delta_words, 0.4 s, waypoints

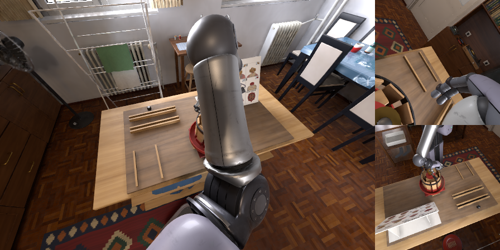R 76 432 413, -8 100 0, -87 -7 -49, 46, tips 13 10 104, 20 68 105, 6 69 105, -9 34 54. Base. Head -46 53. Camera 684, 0 80 60, 100 0 0

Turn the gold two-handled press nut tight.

R left 10 down 1 away 1 tipnear 3 ccw 5 open 1t500500500i500500500m500500500r500500501 B500500500
